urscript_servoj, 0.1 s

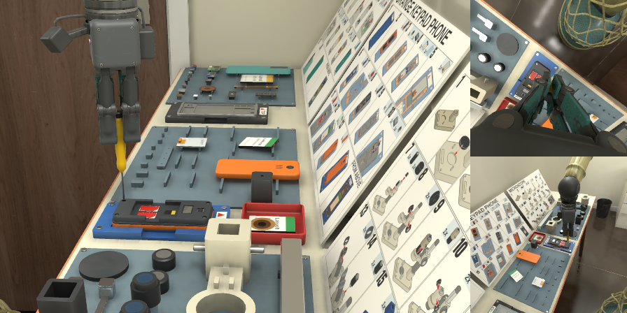R joints 124 37 46 133 -82 -57 -117, 523 -115 127, -2 0 -100, -33 94 1, 6. Torso joints 676. Base. Camera 726 -852 404, -6 92 -39, 100 7 0
servoj([2.1598, 0.6427, 0.8033, 2.3138, -1.4285, -0.9887, -2.0421])
rq_move(241)
set_torso([0.676])
set_base([0.000, 0.000, 0.0000])

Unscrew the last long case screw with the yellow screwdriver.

servoj([2.1754, 0.6274, 0.7835, 2.3152, -1.4274, -0.9704, -1.6067])
rq_move(255)
